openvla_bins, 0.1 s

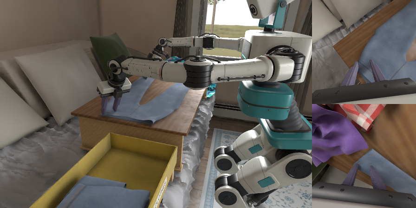R -81 -191 1502, -50 84 20, 29 38 -88, 44. L -212 25 985, -30 66 69, 80 -21 56, 46. Base. Camera 1184, 2 -92 -39

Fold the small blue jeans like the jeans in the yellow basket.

129 129 127 128 128 128 72 129 128 129 128 128 128 75 128 128 128
